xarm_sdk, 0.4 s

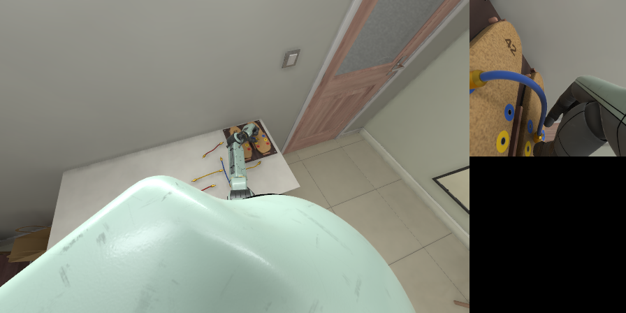R 638 370 882, 51 -39 -77, 76 63 18, 16, tips 19 32 149, 20 80 150, 8 52 90, -14 49 79. Base. Head 43 60. Camera 79 45 1721, 37 34 -87, 68 -74 0
arm.set_servo_cartesian([637.9, 370.1, 881.6, 166.7, 38.0, 121.3])
arm.set_gripper_position(115)
arm.move_thumb(19.1, 31.6, 149.1)
arm.move_index(20.3, 80.2, 150.2)
arm.move_middle(8.2, 52.4, 89.6)
arm.move_ring(-13.7, 48.5, 79.5)
base.move(0.0, 0.0, 0.0)
head.move(42.5, 60.1)

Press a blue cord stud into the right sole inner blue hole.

arm.set_servo_cartesian([640.7, 369.6, 873.2, 167.0, 37.8, 121.8])
arm.set_gripper_position(122)
arm.move_thumb(19.1, 31.4, 149.1)
arm.move_index(19.9, 81.2, 150.8)
arm.move_middle(8.2, 52.3, 89.6)
arm.move_ring(-13.7, 48.3, 79.4)
